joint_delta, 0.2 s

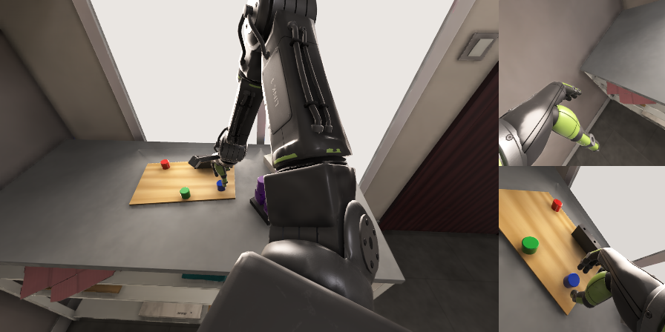R joints -35 140 -25 119 16 -26 152, 386 -484 63, -1 1 -100, 79 -61 -2, 44, tips 15 17 124, 24 76 125, 6 77 125, -10 40 66, -21 39 59. L joints 66 18 -39 93 32 -105 40, 580 111 231, 0 0 -100, -100 0 0, 96, tips 15 12 123, 21 -106 124, 4 -106 125, -13 -107 122, -28 -104 102. Torso joints 374. Base. Head -63 41. Camera 62 -76 571, 35 -67 -66, -89 -46 0

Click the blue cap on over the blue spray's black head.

R481478523489516485473501t500500500i500500500r500500500l500500500 B500500500 E500500
